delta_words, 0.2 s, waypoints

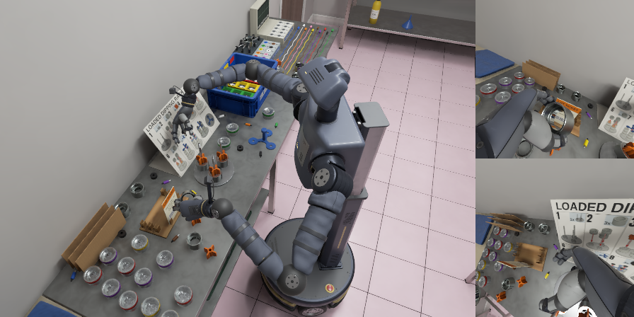R -280 1065 1114, 24 50 -83, -76 63 16, 80, tips 15 -1 124, 24 94 125, 7 94 125, -10 40 66, -22 39 60. L -229 1078 778, -19 64 74, 96 -4 28, 56, tips 14 -11 125, 23 -83 125, 6 -82 125, -10 -43 56, -22 -42 51. Base. Camera 1305, -3 74 67, 100 4 0

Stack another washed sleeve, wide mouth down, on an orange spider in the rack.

R left 1 up 7 near 17 tipnear 7 cw 3 tipright 4 close 1t500500500i500500500m500500500r500500500l500500500 L left 7 up 20 away 46 tipaway 8 ccw 3 tipleft 2 close 14t503468493i498518497m500516496r500501500l501500500 B500500500
